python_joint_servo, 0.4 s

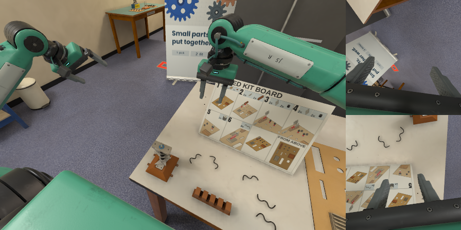R joints 98 5 -82 81 -84 100 -103, 569 89 1064, 0 0 -100, 0 100 0, 55. L joints -15 73 47 118 80 -85 62, 489 548 1097, 65 -6 -76, -53 67 -51, 110. Torso joints 591. Base. Camera 129 36 1386, 65 30 -70, 42 -91 0
right.servo_j([1.705, 0.081, -1.425, 1.412, -1.464, 1.745, -1.791])
right.gripper.move(0.055)
left.servo_j([-0.260, 1.266, 0.815, 2.065, 1.393, -1.481, 1.088])
left.gripper.move(0.110)
torso.move(0.591)
base.move(0.000, 0.000, 0.000)

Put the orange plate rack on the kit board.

right.servo_j([1.706, 0.096, -1.424, 1.450, -1.456, 1.745, -1.707])
left.servo_j([-0.260, 1.266, 0.814, 2.063, 1.393, -1.481, 1.088])
